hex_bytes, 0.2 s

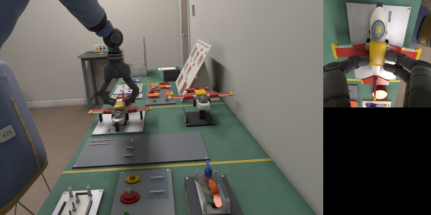R -191 328 1067, -1 100 0, -100 -1 0, 33, tips 0 -29 159, 15 27 160, -15 27 161. Base. Camera 398, -2 32 95, 100 6 0

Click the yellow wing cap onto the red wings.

7FD7FC8358097E47E3DFF800800800800800800800800800800800800
